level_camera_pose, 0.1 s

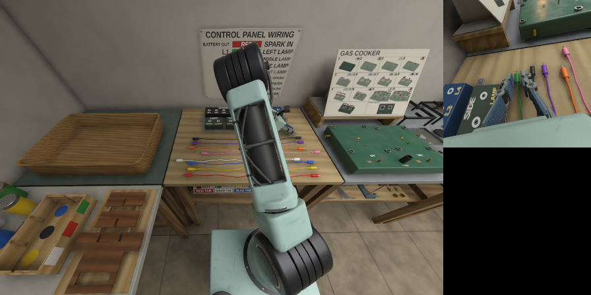R 367 535 580, 80 57 17, 21 0 -98, 21. Base. Camera 565, 0 76 65, 100 0 0
R592634395580557517521500402021 B500500500

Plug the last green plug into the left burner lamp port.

R592636395580557518521501402021
